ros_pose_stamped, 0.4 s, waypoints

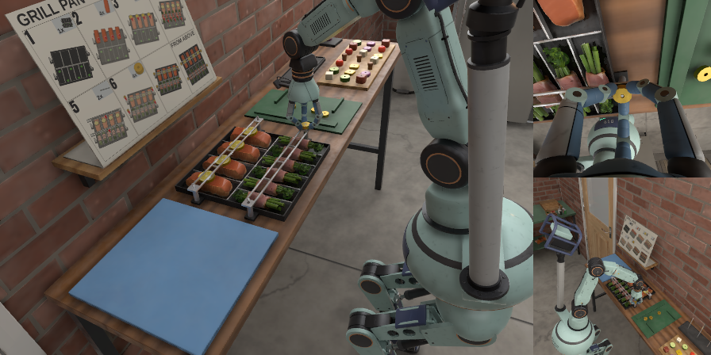R 374 -179 65, 0 0 -100, -69 -72 0, 19, tips 0 -17 145, 16 6 145, -15 12 145. Base. Camera 47 810 692, 34 -71 -62, -93 -36 -10
pose: {position: {x: 0.3738, y: -0.1786, z: 0.0653}, orientation: {x: 0.928, y: -0.373, z: -0.001, w: 0.000}}
gripper: {position: 0.0189}
thumb: {thumb_x: 0.0000, thumb_y: -0.0166, thumb_z: 0.1454}
index: {index_x: 0.0160, index_y: 0.0059, index_z: 0.1451}
middle: {middle_x: -0.0146, middle_y: 0.0118, middle_z: 0.1454}
base: {forward: 0.0000, left: 0.0000, turn_left: 0.000}

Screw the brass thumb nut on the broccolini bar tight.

pose: {position: {x: 0.3719, y: -0.1783, z: 0.0663}, orientation: {x: 0.850, y: -0.526, z: -0.001, w: 0.000}}
gripper: {position: 0.0220}
thumb: {thumb_x: 0.0000, thumb_y: 0.0114, thumb_z: 0.1283}
index: {index_x: -0.0231, index_y: -0.0021, index_z: 0.1171}
middle: {middle_x: 0.0144, middle_y: -0.0173, middle_z: 0.1164}
base: {forward: 0.0001, left: 0.0001, turn_left: 0.000}
